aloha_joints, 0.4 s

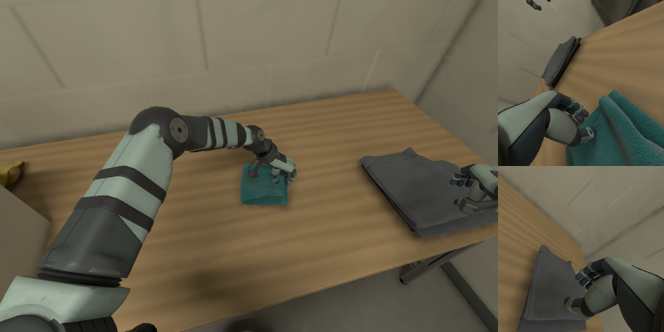R joints 159 33 -3 117 7 13 -31, 545 -323 219, 25 -1 -97, 97 1 25, 33, tips 12 16 104, 17 62 105, 3 62 105, -11 63 102. L joints 104 9 24 63 -13 -32 -70, 604 58 37, 1 -1 -100, -29 96 -1, 20, tips 12 -23 105, 17 -55 105, 3 -56 105, -11 -56 102. Torso joints 708. Base. Head 17 49. Camera 130 22 639, 63 20 -75, 30 -96 0
[1.810, 0.159, 0.426, 1.103, -0.227, -0.556, -1.223, 0.24, 0.012, -0.023, 0.105, 0.017, -0.055, 0.105, 0.003, -0.056, 0.105, -0.011, -0.056, 0.102, 2.777, 0.572, -0.053, 2.050, 0.117, 0.226, -0.549, 0.41, 0.012, 0.016, 0.104, 0.017, 0.062, 0.105, 0.003, 0.062, 0.105, -0.011, 0.063, 0.102, 0.708, 0.000, 0.000, 0.000, 0.300, 0.849]

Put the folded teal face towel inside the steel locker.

[1.804, 0.149, 0.435, 1.089, -0.226, -0.558, -1.215, 0.32, 0.012, -0.019, 0.105, 0.017, -0.059, 0.105, 0.003, -0.059, 0.105, -0.011, -0.060, 0.102, 2.777, 0.573, -0.053, 2.050, 0.117, 0.226, -0.549, 0.41, 0.012, 0.016, 0.104, 0.017, 0.062, 0.105, 0.003, 0.063, 0.105, -0.011, 0.063, 0.102, 0.708, 0.000, 0.000, 0.000, 0.300, 0.849]
